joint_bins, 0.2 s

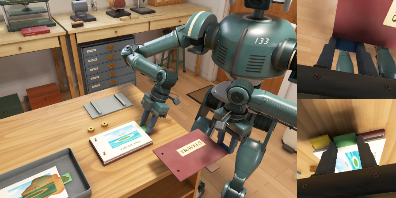R joints 59 48 -73 125 -136 95 87, 434 -190 32, 41 -12 -90, 28 96 0, 35. L joints 74 36 -78 119 -100 99 65, 371 105 76, 0 0 -100, -27 -96 0, 35. Torso joints 384. Base. Camera 955 269 617, -63 -54 -55, -66 75 1

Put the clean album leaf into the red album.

127 128 127 128 126 127 129 46 128 128 128 128 128 128 128 46 128 128 128 128
